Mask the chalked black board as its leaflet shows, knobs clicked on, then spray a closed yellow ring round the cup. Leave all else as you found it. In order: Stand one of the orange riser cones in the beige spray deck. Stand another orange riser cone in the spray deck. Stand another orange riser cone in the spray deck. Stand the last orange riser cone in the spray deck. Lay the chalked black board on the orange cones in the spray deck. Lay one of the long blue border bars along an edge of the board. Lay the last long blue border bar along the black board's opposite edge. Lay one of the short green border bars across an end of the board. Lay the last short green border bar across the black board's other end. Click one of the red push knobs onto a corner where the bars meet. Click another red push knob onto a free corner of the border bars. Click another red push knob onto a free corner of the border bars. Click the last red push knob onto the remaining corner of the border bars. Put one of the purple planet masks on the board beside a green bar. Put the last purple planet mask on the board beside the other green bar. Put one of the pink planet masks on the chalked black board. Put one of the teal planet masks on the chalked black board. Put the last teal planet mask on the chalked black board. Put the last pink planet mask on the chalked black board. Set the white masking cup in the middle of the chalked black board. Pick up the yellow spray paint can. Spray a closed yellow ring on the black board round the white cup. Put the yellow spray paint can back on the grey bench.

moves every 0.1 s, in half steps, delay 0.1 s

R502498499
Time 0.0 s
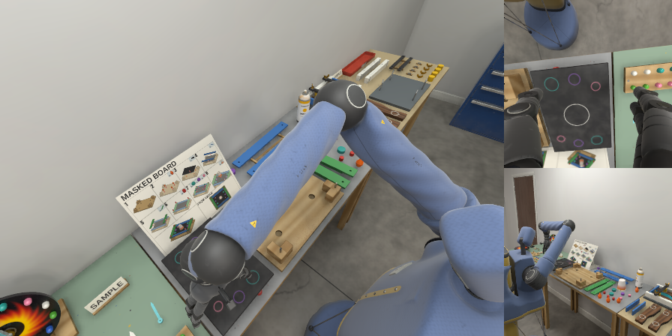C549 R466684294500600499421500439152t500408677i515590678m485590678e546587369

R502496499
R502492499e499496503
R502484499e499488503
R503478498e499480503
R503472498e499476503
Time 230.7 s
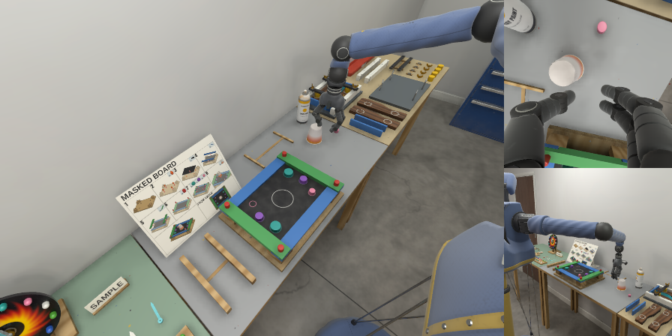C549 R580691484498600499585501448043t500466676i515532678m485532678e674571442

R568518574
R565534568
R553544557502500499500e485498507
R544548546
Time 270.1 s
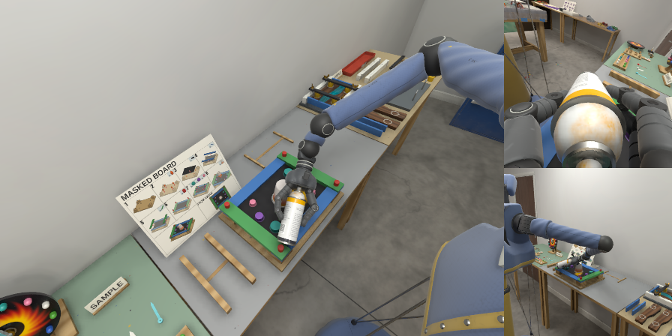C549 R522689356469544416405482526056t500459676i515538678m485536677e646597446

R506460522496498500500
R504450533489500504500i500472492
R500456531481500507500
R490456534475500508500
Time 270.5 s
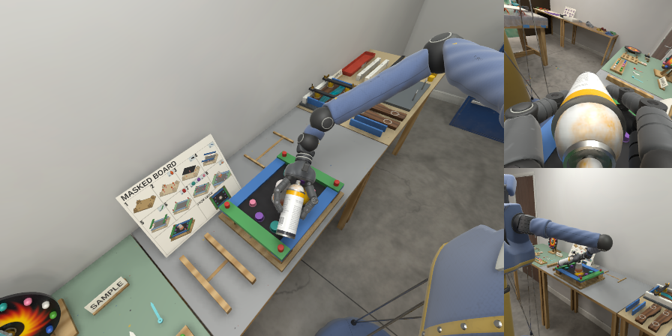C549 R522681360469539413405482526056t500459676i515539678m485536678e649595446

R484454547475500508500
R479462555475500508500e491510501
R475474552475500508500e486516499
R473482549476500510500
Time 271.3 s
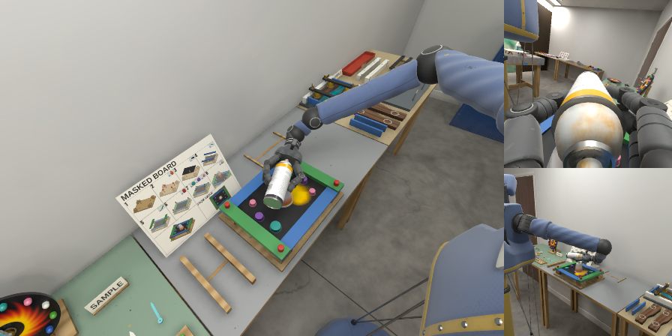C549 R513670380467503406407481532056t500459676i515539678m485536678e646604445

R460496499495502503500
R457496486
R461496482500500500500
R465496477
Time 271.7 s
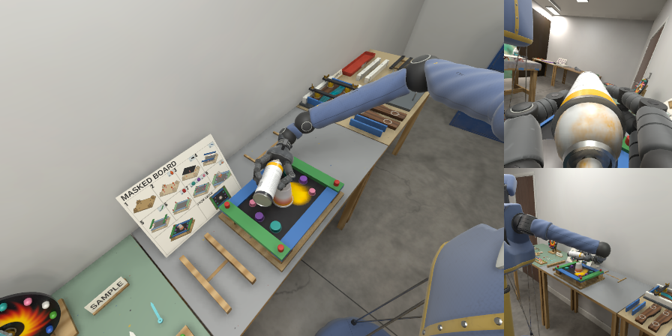C549 R503670382467496406408481533056t500459676i515539678m485536678e640611444

R467496473e471510499
R470496466e473510498
R473496463
R481496460
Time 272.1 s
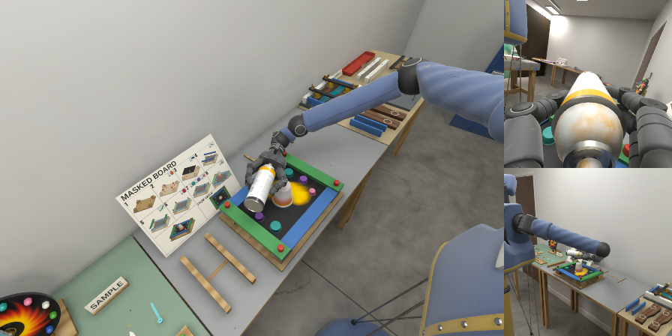C549 R496669376467496406407481533056t500459676i515539678m485536678e633613443

R486496457
R494496455
R498498454
R506498456
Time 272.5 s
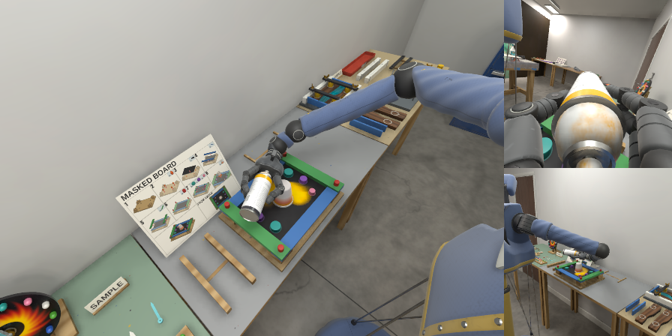C549 R494670367467496406408481533056t500459676i515539678m485536678e631616442

R511496456
R517496459
R523496460e513496502
R528496465
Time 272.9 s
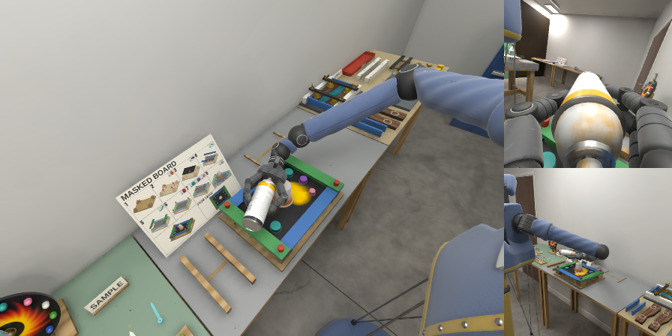C549 R496670360467496406408481533056t500459676i515539678m485536678e632617442

R531496467
R535496472
R539498479
R542496484
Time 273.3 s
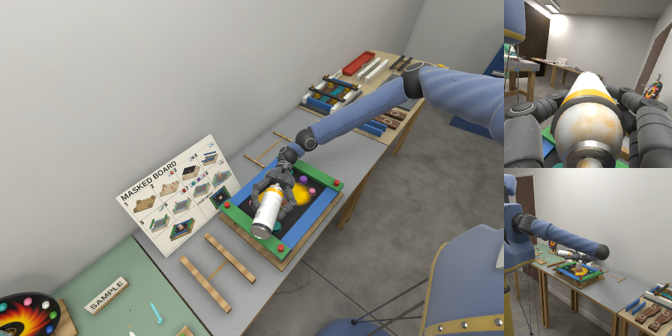C549 R503669353466496406408481534056t500459676i515539678m485536678e637616442

R543496490
R543498497
R543498502
R541496510
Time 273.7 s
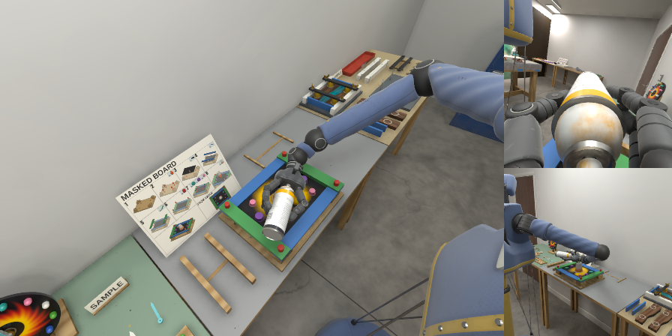C549 R512670352466496406408481534056t500459676i515539678m485536678e645614442

R539496514
R536498520
R532498525e524480502
R528496530e520478502
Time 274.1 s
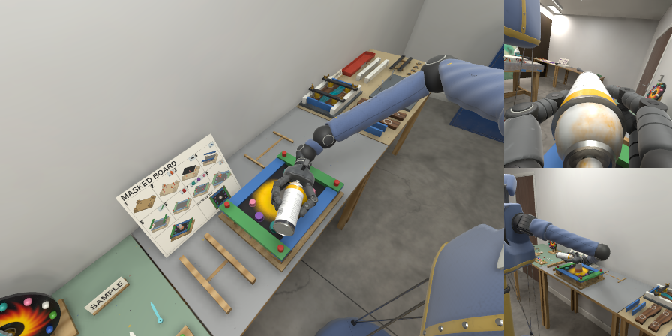C549 R521670356466496406408481534056t500459676i515539678m485536678e652611442

R522496533
R516498535
R512498535
R505496520
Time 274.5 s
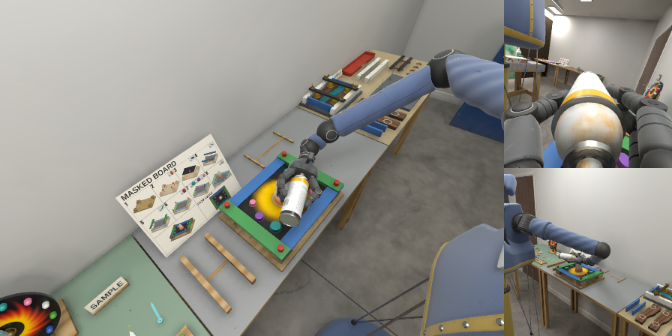C549 R525670364467496406408481534056t500459676i515539678m485536678e656607442

hold
R500496496
hold
R500496500t500535489i500474493m500476494
R499496514t500529492i500479495m500481495
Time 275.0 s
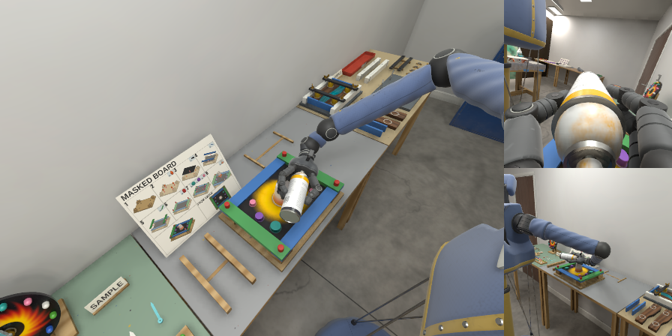C549 R525670366467496406408481533056t500459676i515539678m485536678e657606442

R498496532t500523494i500483496m500485496
R493498539t500517497i500488498m500490498
R485498537t500513498i500491499m500493499
R478496534t500511498i500493499m500494499
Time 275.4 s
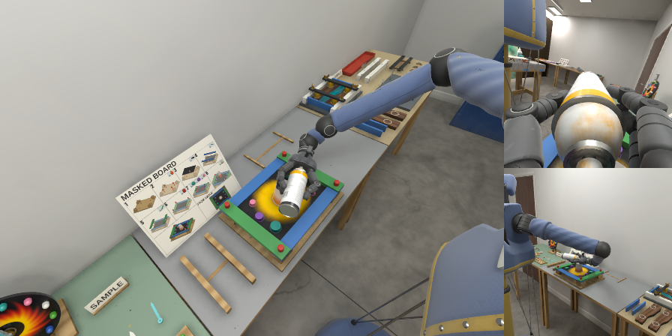C549 R525670372467496406408481533057t500459677i515539678m485537678e657606442

R474496530t500509498i500493499m500495499
R471496525t500508498i500494498m500495498
R467496522t500507499m500496499
R463496516e467504504
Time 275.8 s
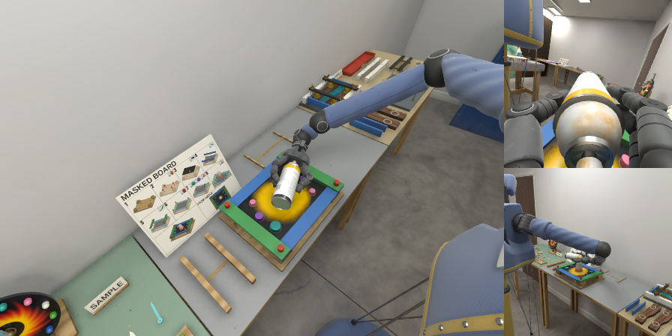C549 R519670380467496406408481533058t500459677i515540679m485538678e652607443

R464496510t500506499i500495499
R477496505
Rm500496499
hold
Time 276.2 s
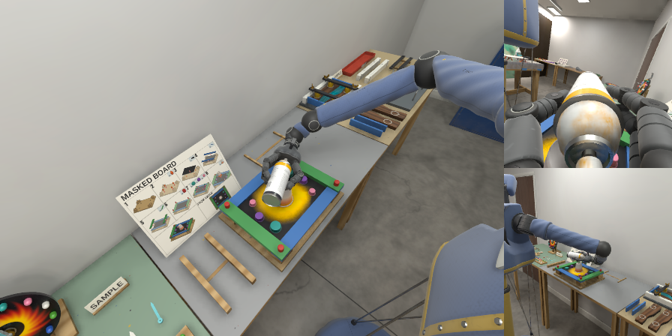C549 R512670383467496406407481533058t500458677i515540678m485538678e646608444

hold
Rt500506499i500496499
hold
R499492498503500498500t500509498i500494499m500494499
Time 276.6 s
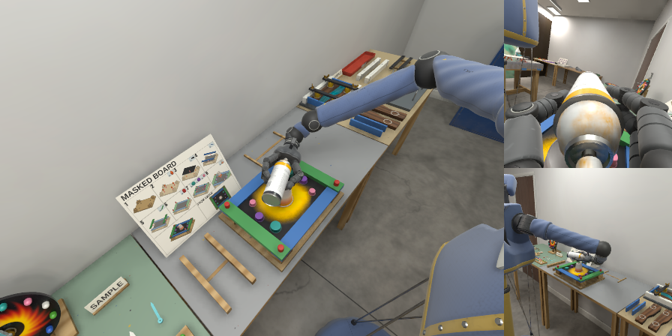C549 R512669383467496406408481533059t500458677i515540678m485538678e646608444

R502486503510500497500t500512497i500491498m500492498
R506482510517500501500
R509484515524498509500
R509486523528498516500i500491499
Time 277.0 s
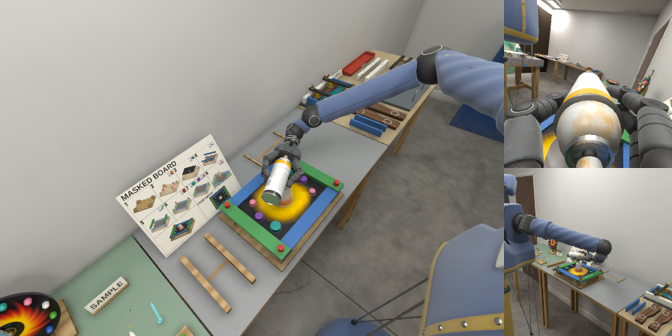C549 R513668385466503406408480532058t500459677i515540678m485538678e647603445

R509488530529496520500
R511488533530494522500
R512490535532492523500
R515492536531492521500
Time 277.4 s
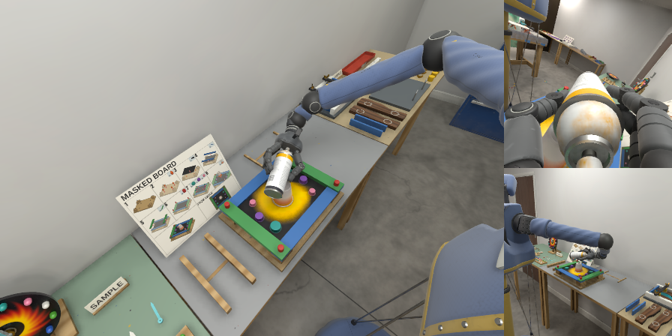C549 R514667390467515407411463526058t500459677i515540678m485538678e647592447

R513492537530490522500
R514492538530488522500e487448506
R513494541530488519500
R514496543530488519500
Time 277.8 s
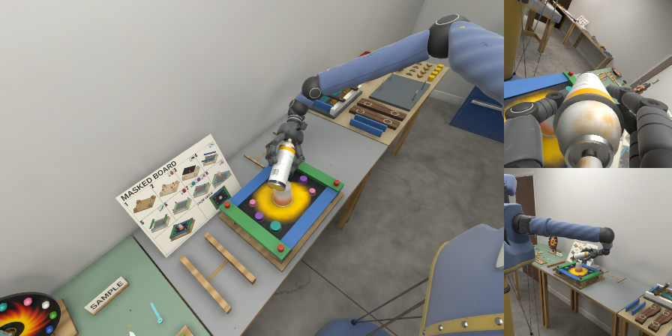C549 R517666400468532411419442508058t500458677i515540678m485538678e647582448

R516496542529486520500
R514496543529484520500
R514498543529484520500
R514498543527484518500
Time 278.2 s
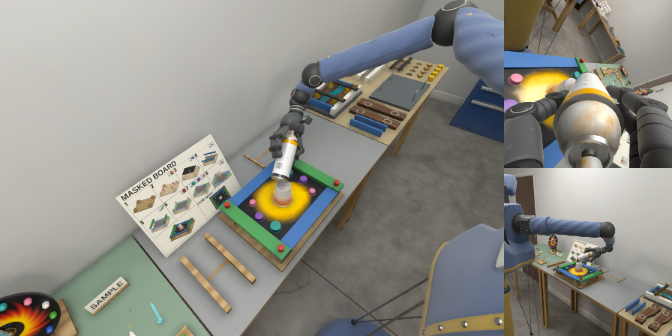C549 R520667409470545416428432490058t500458677i515539678m485538678e647573448

R515498545527482518500
R515498545529480517500
R514500543528480516500
R512500544526478517500
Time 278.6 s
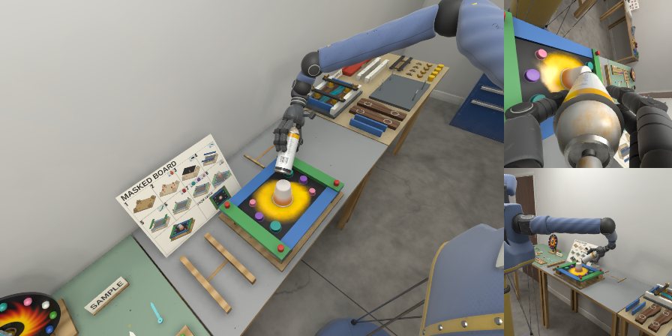C549 R524668421473558424443426464058t500458677i515539678m485538678e646566448

R515500545526478517500e483482499
R516500546526478517500e490494499
R516500546525476515500e487500501
R516500546524476513500
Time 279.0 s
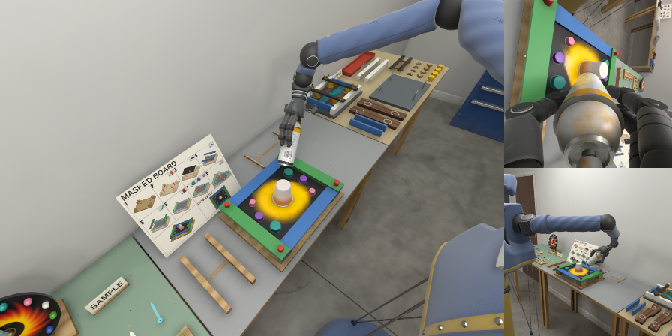C549 R527669432475569432461429442058t500458677i515539678m485538678e645562448

R514502546524476513500e488494503
R515502545524474513500e484498500
R516502546524474513500
R515502547525474511500
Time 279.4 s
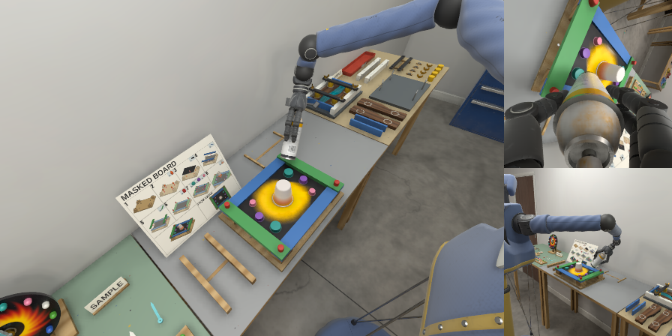C549 R531671443479578441481438424058t500458677i515539678m485538678e644561448

R516504546524472509500e482494501
R515502547522472510500e485506502
R517504548522472510500
R517502548522470510500
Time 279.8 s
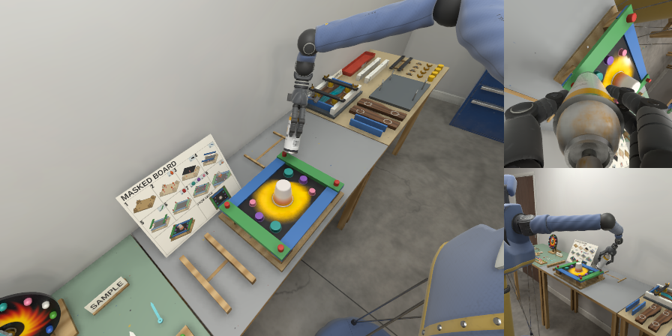C549 R534673454483586452503451413058t500458677i515539678m485538678e643560448

R516502546521470508500
R515502547523470507500
R516504549522470505500
R517504551520468506500e482504501
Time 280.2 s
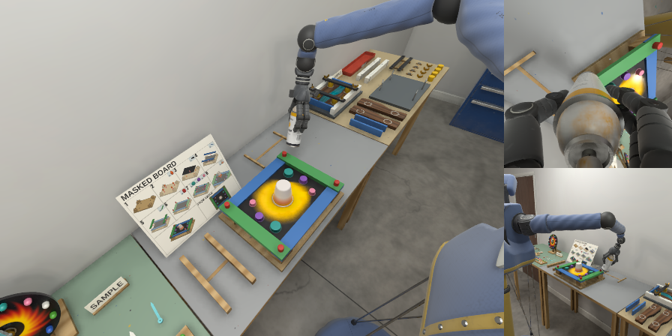C549 R538675466486592462526467409058t500458677i515539678m485538678e642557448

R517504548519468505500e485510502
R517506548519468505500e482504501
R517504548519468505500e484494500
R517504548520468502500e479494501
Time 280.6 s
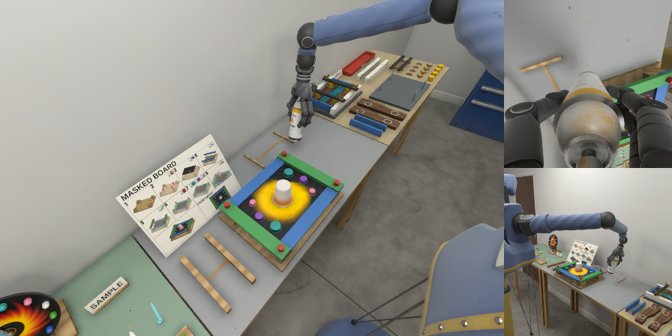C549 R541677478490596473549481415058t500458677i515539678m485538678e640557448

R516504549519468500500
R516506549517466501500e480512502
R518508550517466501500e489514502
R520508549516466500500e485512502
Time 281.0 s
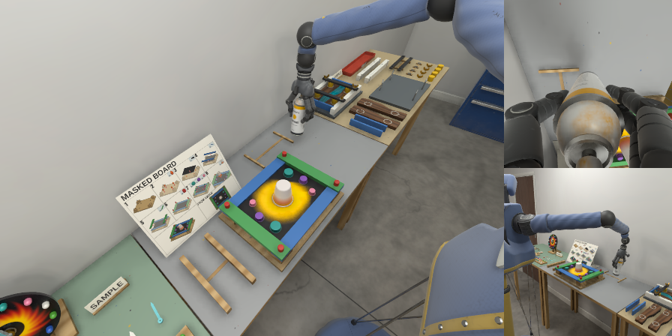C549 R545680489493598483569493428058t500458677i515540678m485538678e638557448

R517506551516466500500
R516508549513466499500e480516502
R517508548513466499500e480516502
R515506536511474498500e480514502
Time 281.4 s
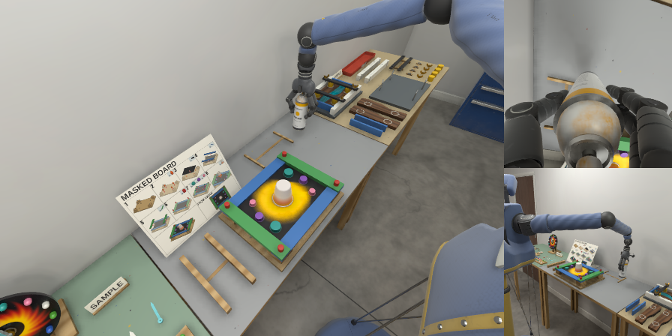C549 R549683502496600493586500449058t500458677i515540678m485538678e636558448

R507498515506488499500e487506501
hold
hold
hold
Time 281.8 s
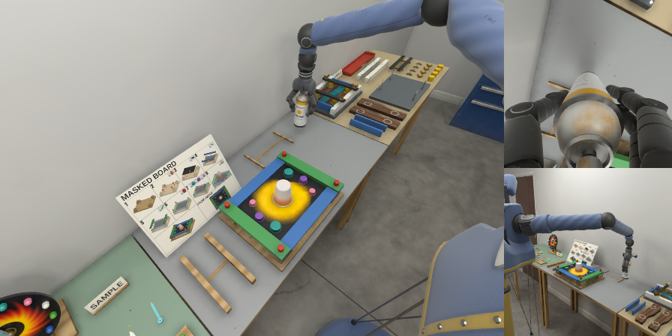C549 R551685507498600497591501459058t500458677i515540678m485538678e635559448

hold
R508502521506484499500
R514508543511470498500e479526503
R518510552508464498500
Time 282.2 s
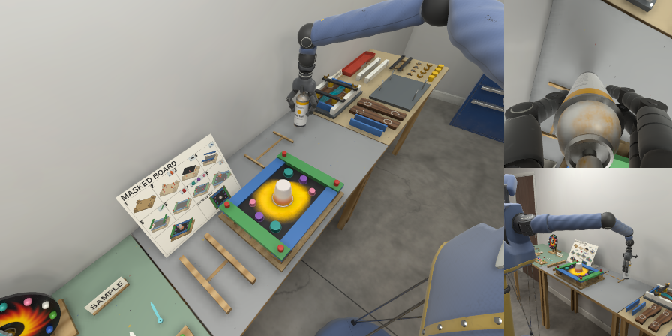C549 R551685509498600499593501463058t500458677i515540678m485538678e635559448

R519512551503462498500
R517512551502462499500e462530502
R518512550502464499500e462532502
R519514547502464499500e459528501
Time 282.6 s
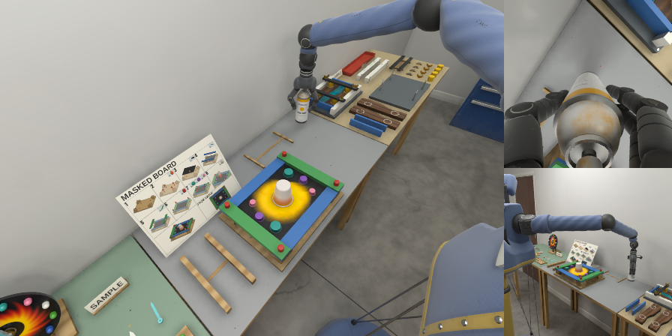C549 R555689521499600502600501491058t500458677i515540678m485538678e630564449

R516512546503464501500e458530500
R517516539502470499500e456540501
R515514536502476499500
R509518527503484501500
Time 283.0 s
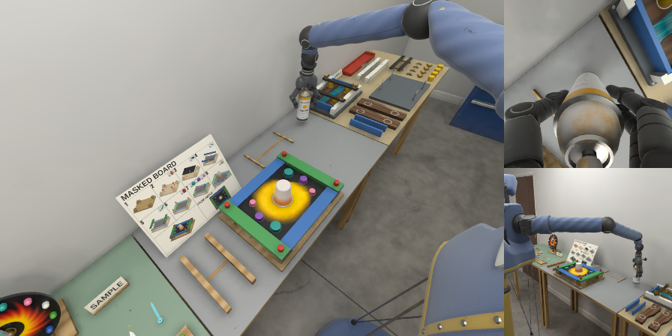C549 R558693532499600502599501517058t500458677i515540678m485538678e624569449

R508518521504492500500
R508510509
hold
hold
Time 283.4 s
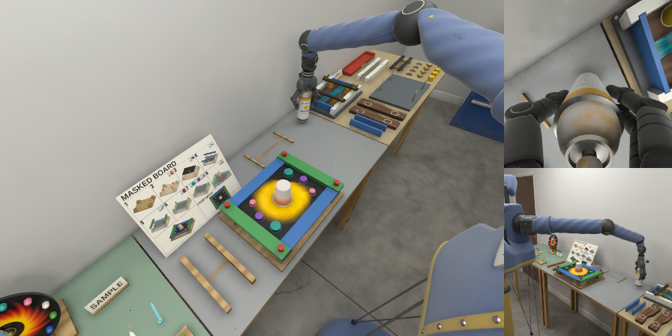C549 R560698538499600503597500525058t500458677i515540678m485538678e620572449

hold
R500494496
hold
R500502496500498500500
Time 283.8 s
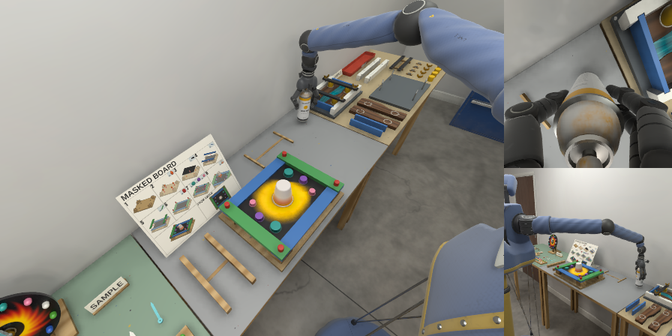C549 R560698538499600503597500524058t500458677i515540678m485538678e620572449

R501514497498498501500
R501520497497500502500
R501518497
R502510496
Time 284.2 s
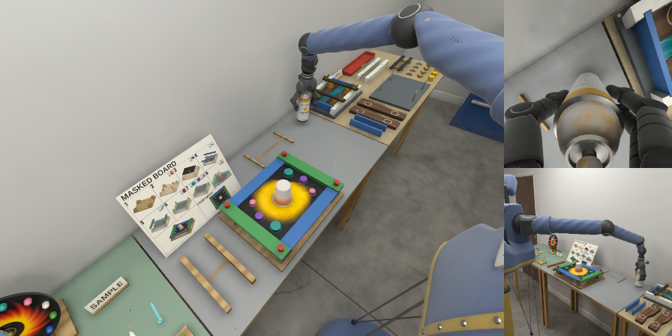C549 R560701538498600502597501525058t500458677i515540678m485538678e618575449

hold
hold
hold
hold
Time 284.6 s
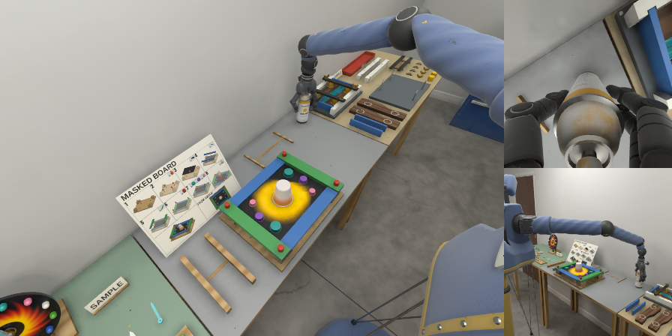C549 R560703538498600502597501525058t500458677i515540678m485538678e617576449

R501500495t500506499i500496499m500496499
Rt500499500i500499500m500499500
Rt500498500i500501500m500501500
Rt500497500i500503500m500503500
Rt500497500i500504500m500504500
Rt500493500i500508500m500510500
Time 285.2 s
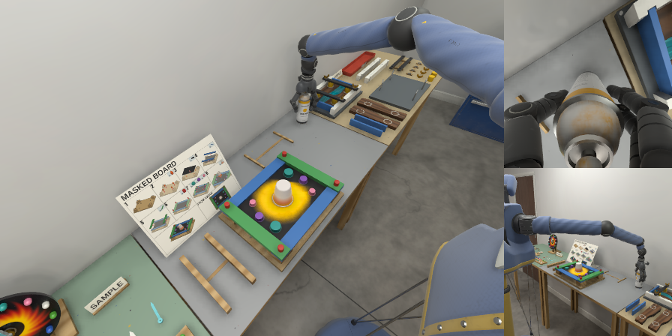C549 R560703538498600501597501525062t500456677i515541678m485539678e616576449

Rt500488500i500513500m500515500
hold
hold
Rm500503500
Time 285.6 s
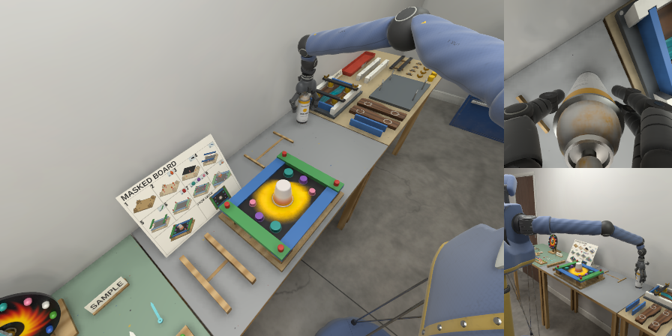C549 R560703538498600501597501525081t500447677i515551678m485550678e616576448

hold
hold
R502490496
R502470496
R502442496
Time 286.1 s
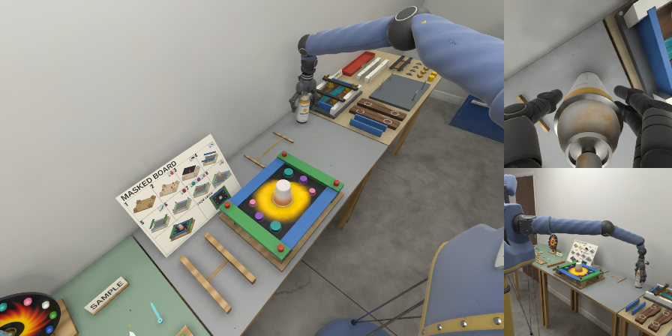C549 R560702538498600501597501525089t500444677i515555678m485555678e616576448

R501414495
R501398495
R501390495499500498500
R502394496
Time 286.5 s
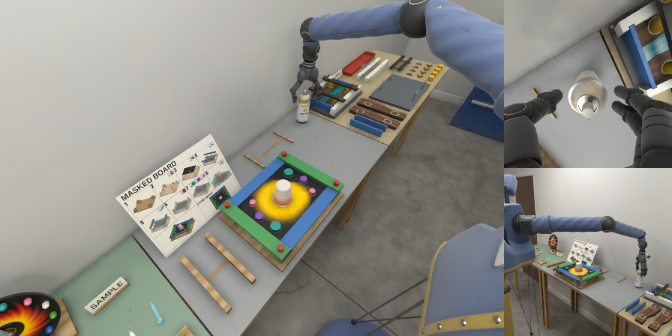C549 R560684538498600502597502525089t500444677i515555678m485555678e622567449

R500402496
R500420496
R501440497
R502462496
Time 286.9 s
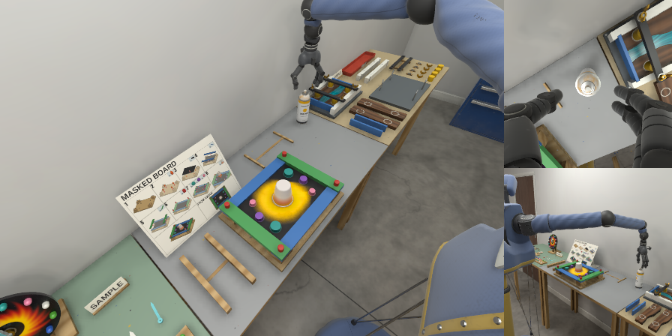C549 R560666538498600502597501525089t500444677i515555678m485555678e624557448

hold
R501494495
hold
hold
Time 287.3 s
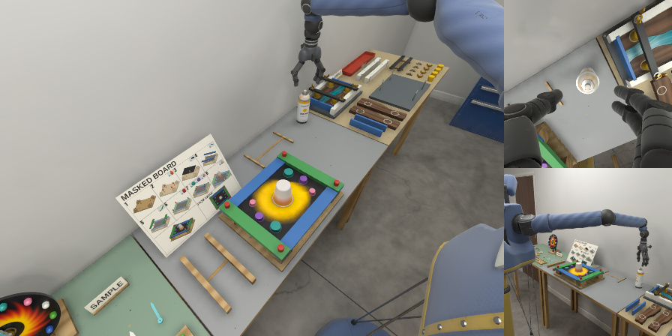C549 R560662538499600501597501525089t500444677i515555678m485555678e623555448

hold
hold
R503494493
hold
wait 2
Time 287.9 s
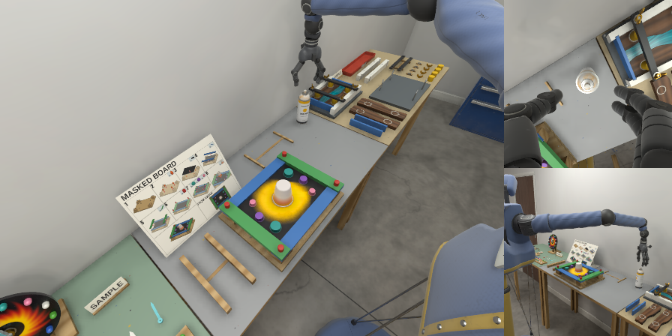C549 R560662538499600501597501525089t500444677i515555678m485555678e624555448

hold
hold
hold
hold
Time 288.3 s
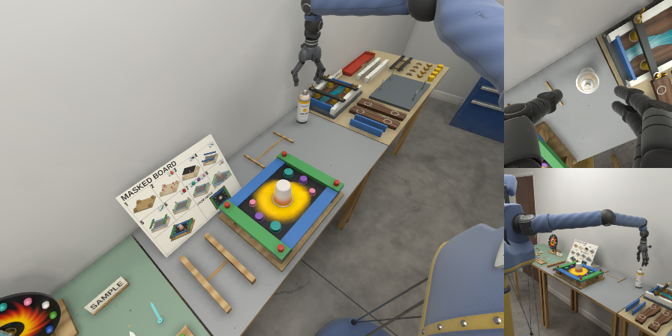C549 R560662538499600501597501525089t500444677i515555678m485555678e623555448

hold
hold
hold
hold
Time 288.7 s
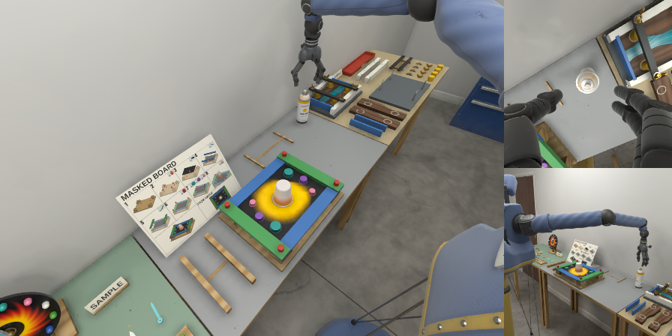C549 R560662538499600501597501525089t500444677i515555678m485555678e623555448

done
